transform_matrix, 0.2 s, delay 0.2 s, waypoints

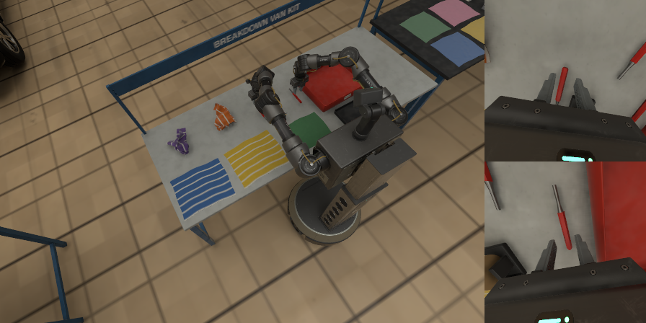R 627 -98 74, 0 0 -100, -1 -100 0, 36. L 697 174 75, 9 0 -100, 1 -100 0, 36. Base. Camera -282 697 1407, 43 -15 -89, -48 -87 -9
right matrix: 1.000 -0.015 -0.001 0.627 -0.015 -1.000 0.002 -0.098 -0.001 -0.002 -1.000 0.074; gripper: 0.036
left matrix: 0.996 0.007 0.088 0.697 0.007 -1.000 -0.001 0.174 0.088 0.002 -0.996 0.075; gripper: 0.036
base: 0.000 0.000 0.000

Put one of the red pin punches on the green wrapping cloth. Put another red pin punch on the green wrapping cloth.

right matrix: 1.000 -0.016 0.005 0.628 -0.016 -1.000 0.001 -0.099 0.005 -0.001 -1.000 0.043
left matrix: 0.996 0.008 0.091 0.697 0.008 -1.000 0.000 0.175 0.091 0.001 -0.996 0.044
base: 0.000 0.000 -0.001
